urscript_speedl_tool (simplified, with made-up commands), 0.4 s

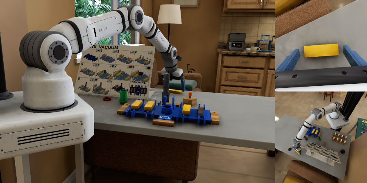R 218 316 1371, 23 91 34, 82 0 -57, 105. Base. Camera 1169, 1 24 97, 100 -2 0

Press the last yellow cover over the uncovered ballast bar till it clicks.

speedl(in_tool([-0.012, 0.000, 0.031, 0.00, 0.00, 0.00]), a=5)
rq_move(26)
set_base([0.000, 0.000, 0.000])
